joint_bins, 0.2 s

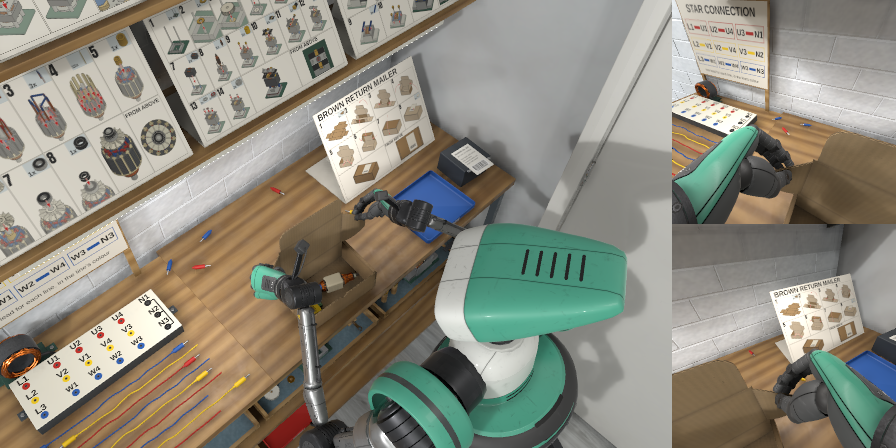R joints 32 35 -27 127 11 -87 98, 546 -151 192, 48 46 -75, 70 -71 0, 0, tips 14 41 123, 23 52 125, 7 55 126, -10 41 57, -21 40 52. L joints 29 19 -19 121 7 -85 78, 566 126 187, 40 -51 -76, -79 -62 0, 0, tips 12 -42 123, 22 -53 124, 3 -55 126, -9 -40 59, -21 -40 53. Torso joints 236. Base. Camera -110 576 1410, 44 -43 -79, -69 -73 1

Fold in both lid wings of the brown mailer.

136 113 112 126 99 100 149 1 129 128 129 128 128 128 128 128 128 128 128 128 128 128 128 130 118 115 129 94 110 152 0 129 128 128 128 128 128 128 128 128 128 128 127 128 127 127 127 128 128 128
